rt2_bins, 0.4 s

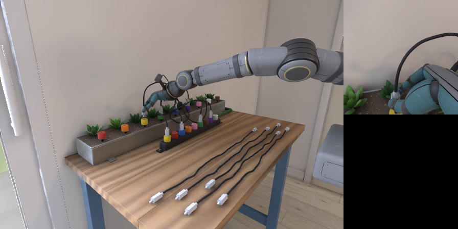R 728 281 135, 41 58 -71, 82 -57 0, 2, tips 14 30 104, 13 52 105, 5 37 53. Base. Camera 128 773 354, 65 -70 -30, -73 -68 -1

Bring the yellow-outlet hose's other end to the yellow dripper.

0 128 128 123 122 124 128 255 128 128 128 128 128 128 128 128 128 128 128 128
